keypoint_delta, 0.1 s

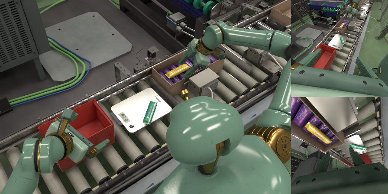R 151 864 921, -50 86 5, 18 16 -97, 60. L -165 712 508, 36 57 74, 78 25 -58, 110. Camera 1031, -1 75 66, 100 1 0

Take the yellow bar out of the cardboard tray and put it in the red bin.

R487508533501507488524510495 L500500500500500500500500500
